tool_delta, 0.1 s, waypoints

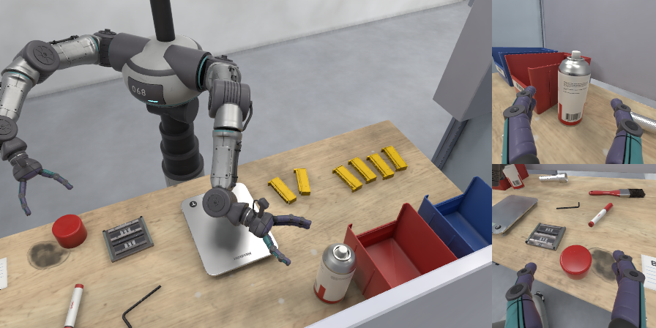R -427 679 533, 59 58 -57, -70 0 -72, 83, tips 0 -48 96, 8 48 97, -8 47 97. L 98 667 417, 87 9 -48, -48 -1 -88, 83, tips 0 48 96, 8 -47 97, -8 -48 97. Camera 785, 0 73 68, 100 0 0

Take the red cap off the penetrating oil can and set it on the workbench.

R501500496500500500500t500499500i500499500m500500500 L502499498500500500500t500500500i500501500
